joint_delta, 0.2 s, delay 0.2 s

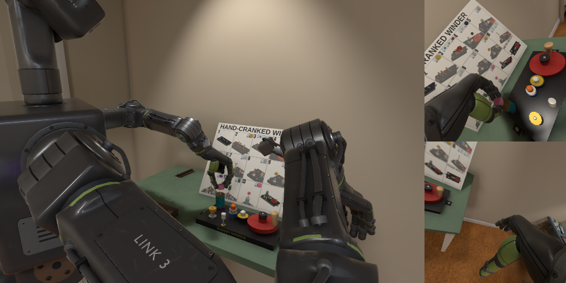R joints 40 76 -28 125 64 -79 42, 433 -332 967, -1 0 -100, 100 1 -1, 96, tips 15 -12 123, 21 106 124, 4 106 125, -13 107 122, -28 104 102. L joints 86 42 -94 116 49 -74 75, 492 113 901, 1 0 -100, -99 11 -1, 17, tips 15 -29 124, 23 -61 125, 6 -61 125, -10 -42 56, -22 -42 51. Torso joints 378. Base. Camera 17 -589 1264, 52 82 -24, 85 -53 -1

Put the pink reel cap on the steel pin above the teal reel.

Rt500500500i500500500r500500500l500500500 L489495493515468492522485t500490497i499505499m500506498r500501501l501501501 B500500500
